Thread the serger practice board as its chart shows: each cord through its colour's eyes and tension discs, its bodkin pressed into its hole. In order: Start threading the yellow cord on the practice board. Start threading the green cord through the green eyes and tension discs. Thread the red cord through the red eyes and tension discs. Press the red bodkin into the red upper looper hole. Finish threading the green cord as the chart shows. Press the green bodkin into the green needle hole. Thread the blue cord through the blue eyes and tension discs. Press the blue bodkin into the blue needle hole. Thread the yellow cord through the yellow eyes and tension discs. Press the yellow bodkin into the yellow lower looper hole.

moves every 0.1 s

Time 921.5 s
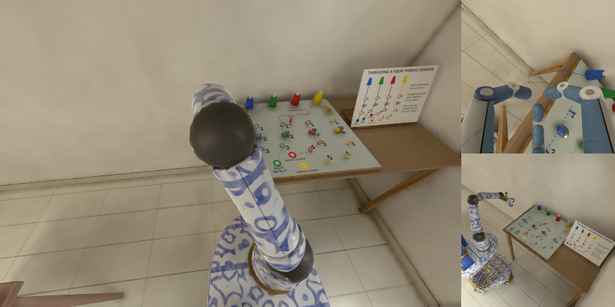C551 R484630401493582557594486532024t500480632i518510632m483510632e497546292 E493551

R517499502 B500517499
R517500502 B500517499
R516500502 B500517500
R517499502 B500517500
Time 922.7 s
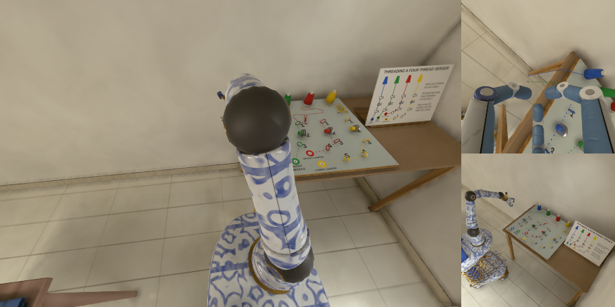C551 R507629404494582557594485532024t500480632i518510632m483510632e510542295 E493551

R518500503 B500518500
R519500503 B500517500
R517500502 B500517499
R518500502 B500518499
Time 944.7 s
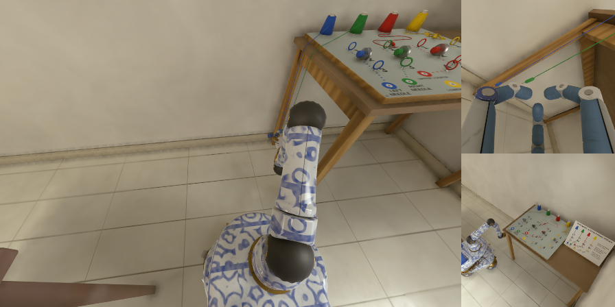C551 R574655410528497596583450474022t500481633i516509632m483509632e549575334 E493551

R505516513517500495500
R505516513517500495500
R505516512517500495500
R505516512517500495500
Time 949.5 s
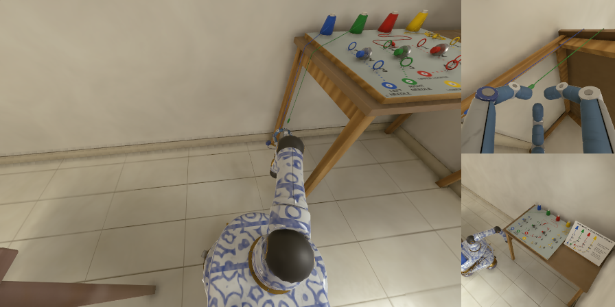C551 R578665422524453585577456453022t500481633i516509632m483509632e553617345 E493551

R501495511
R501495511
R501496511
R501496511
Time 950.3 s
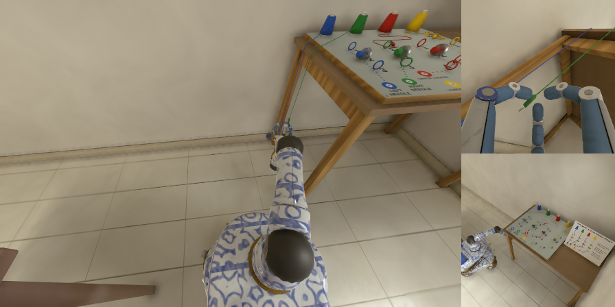C551 R579661432524453585577456453022t500481633i516509632m483509632e553617345 E493551

hold
hold
hold
hold
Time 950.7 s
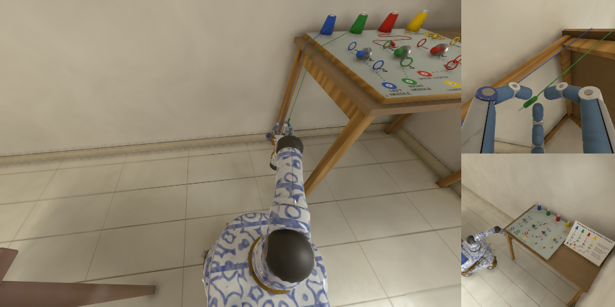C551 R579661432524453585577456453022t500481633i516509632m483509632e553617345 E493551

hold
hold
hold
hold
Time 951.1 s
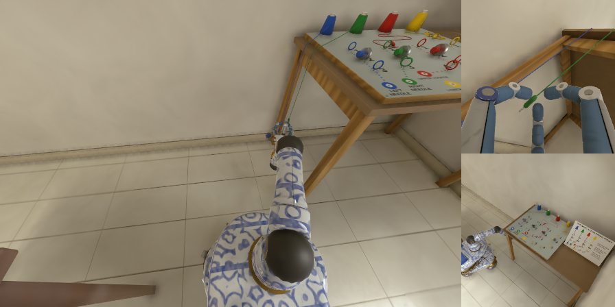C551 R579661432524453585577456453022t500481633i516509632m483509632e553617345 E493551

hold
hold
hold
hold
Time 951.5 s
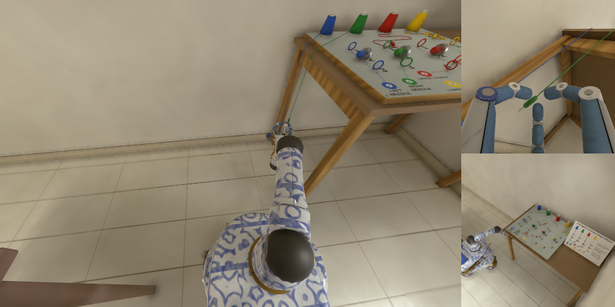C551 R579661432524453585577456453022t500481633i516509632m483509632e553617345 E493551

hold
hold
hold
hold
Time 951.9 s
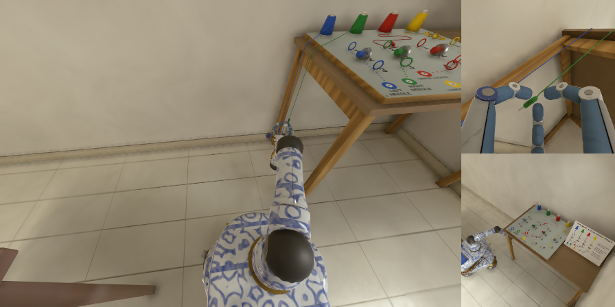C551 R579661432524453585577456453022t500481633i516509632m483509632e553617345 E493551

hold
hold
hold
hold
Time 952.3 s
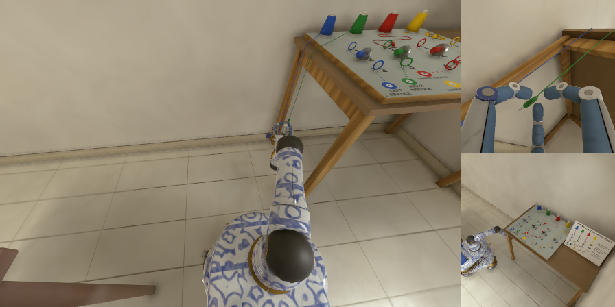C551 R579661432524453585577456453022t500481633i516509632m483509632e553617345 E493551

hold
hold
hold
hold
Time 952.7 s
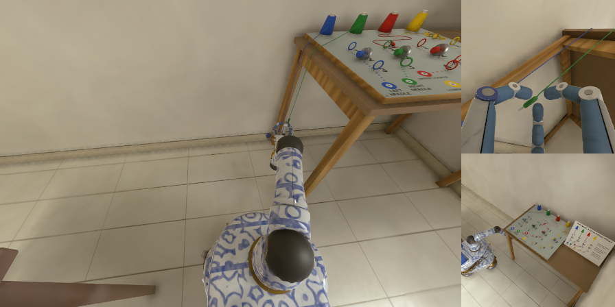C551 R579661432524453585577456453022t500481633i516509632m483509632e553617345 E493551

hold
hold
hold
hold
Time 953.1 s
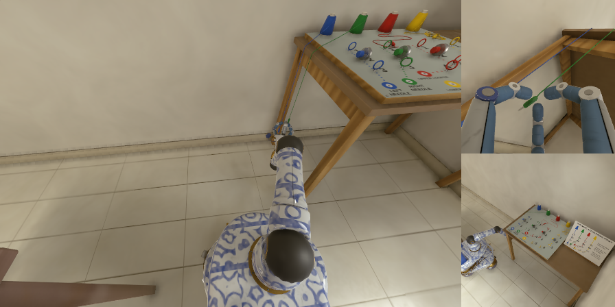C551 R579661432524453585577456453022t500481633i516509632m483509632e553617345 E493551

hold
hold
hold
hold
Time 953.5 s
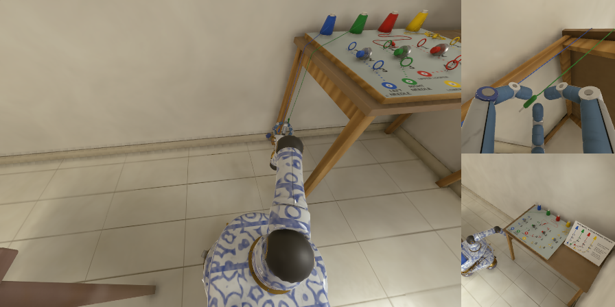C551 R579661432524453585577456453022t500481633i516509632m483509632e553617345 E493551

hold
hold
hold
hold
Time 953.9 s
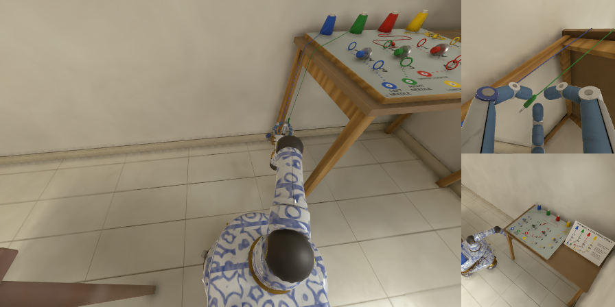C551 R579661432524453585577456453022t500481633i516509632m483509632e553617345 E493551

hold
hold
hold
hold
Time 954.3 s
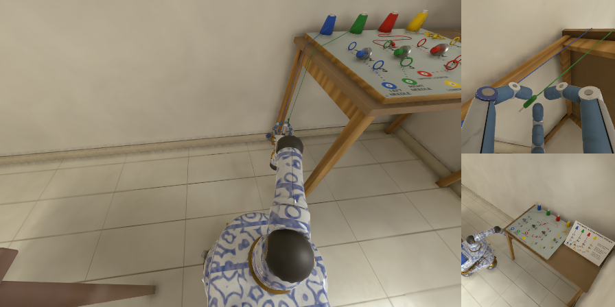C551 R579661432524453585577456453022t500481633i516509632m483509632e553617345 E493551

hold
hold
R502501501
R505503502
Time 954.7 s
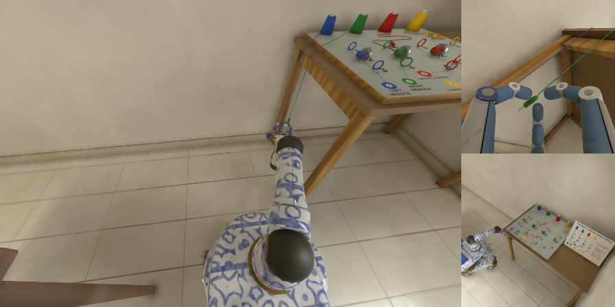C551 R579661432524453585577456453022t500481633i516509632m483509632e553617345 E493551

R506503503
R506503504
R507503504
R507503504
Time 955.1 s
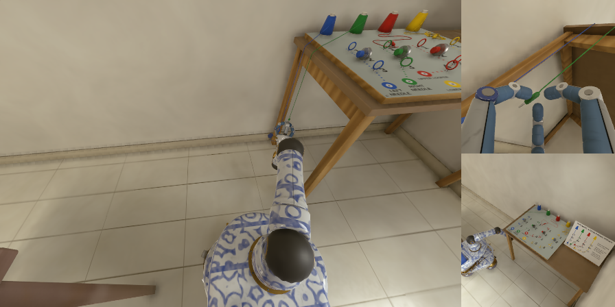C551 R582663434524453585577456453022t500481633i516509632m483509632e554620345 E493551

R506501505
R506500505
R506500506
R505500507
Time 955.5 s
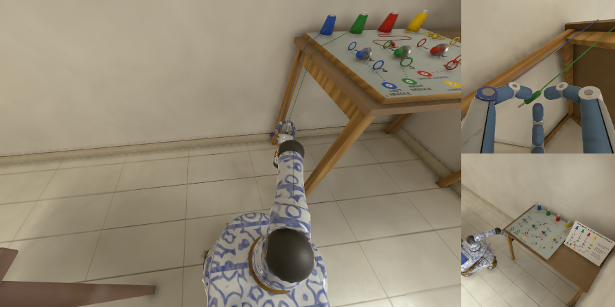C551 R585663436524453585577456453022t500481633i516509632m483509632e555622344 E493551

R504499506
R504497506
R503497506
R501498505
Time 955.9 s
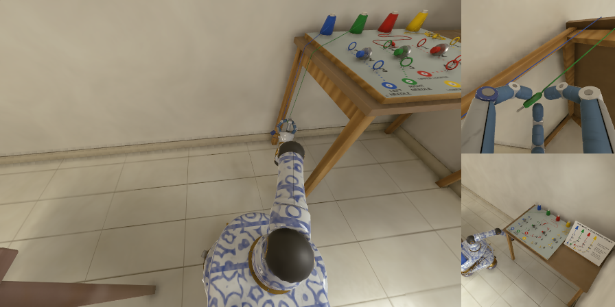C551 R586662439524453585577456453022t500481633i516509632m483509632e556624344 E493551

R500499502
hold
hold
hold
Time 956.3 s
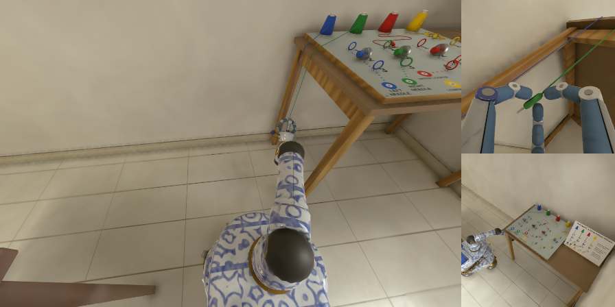C551 R586662439524453585577456453022t500481633i516509632m483509632e556624344 E493551

hold
hold
hold
hold
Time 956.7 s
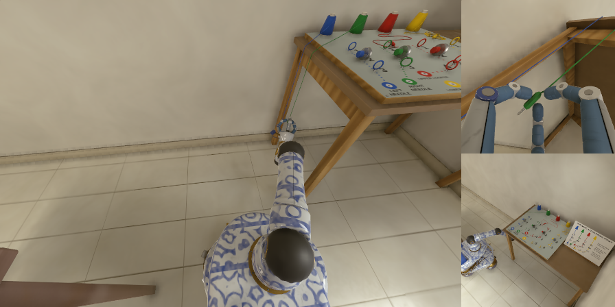C551 R586662439524453585577456454022t500481633i516509632m483509632e556624344 E493551

hold
hold
hold
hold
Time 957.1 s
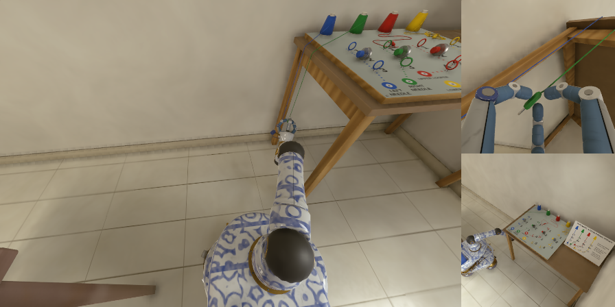C551 R586662439524453585577456453022t500481633i516509632m483509632e556624344 E493551

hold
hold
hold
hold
